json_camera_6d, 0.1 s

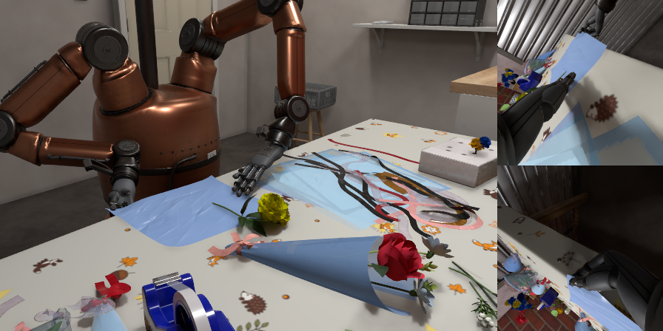R -289 95 882, 17 5 -98, 5 100 6, 0, tips 11 35 105, 14 43 105, 5 37 58, -8 35 51. L 23 60 1019, -6 96 27, 61 -18 77, 24, tips 47 -87 63, 23 -121 81, 4 -127 88, -15 -123 81. Camera 1148, 1 -94 -35
{"right": {"position": [-0.289, 0.095, 0.882], "rotation": [-0.985, 0.059, -0.165, 0.049, 0.997, 0.064], "gripper": 0.000, "thumb": [0.011, 0.035, 0.105], "index": [0.014, 0.043, 0.105], "middle": [0.005, 0.037, 0.058], "ring": [-0.008, 0.035, 0.051]}, "left": {"position": [0.023, 0.060, 1.019], "rotation": [-0.794, -0.211, 0.570, 0.605, -0.184, 0.775], "gripper": 0.024, "thumb": [0.047, -0.087, 0.063], "index": [0.023, -0.121, 0.081], "middle": [0.004, -0.127, 0.088], "ring": [-0.015, -0.123, 0.081]}}

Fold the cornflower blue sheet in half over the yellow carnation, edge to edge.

{"right": {"position": [-0.289, 0.095, 0.882], "rotation": [-0.984, 0.059, -0.165, 0.049, 0.997, 0.064], "gripper": 0.000, "thumb": [0.013, 0.043, 0.103], "index": [0.015, 0.036, 0.103], "middle": [0.005, 0.037, 0.058], "ring": [-0.008, 0.034, 0.052]}, "left": {"position": [0.023, 0.062, 1.019], "rotation": [-0.794, -0.213, 0.569, 0.605, -0.192, 0.773], "gripper": 0.023, "thumb": [0.046, -0.087, 0.062], "index": [0.023, -0.121, 0.080], "middle": [0.003, -0.125, 0.090], "ring": [-0.015, -0.124, 0.080]}}
